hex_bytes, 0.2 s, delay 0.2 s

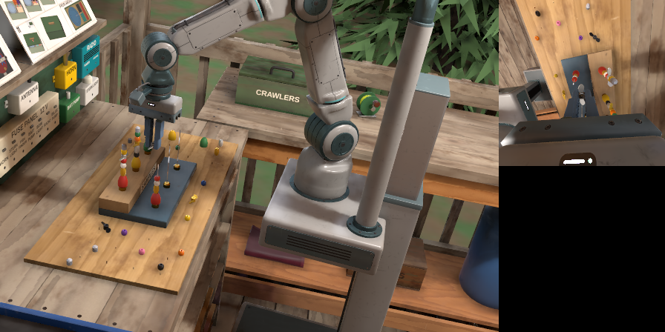R -137 663 1262, 0 100 0, -96 0 28, 11. Base. Camera 865, 7 48 87, 99 -14 0

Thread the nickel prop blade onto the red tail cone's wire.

80C7E98507F47FD7C7FFF800800800
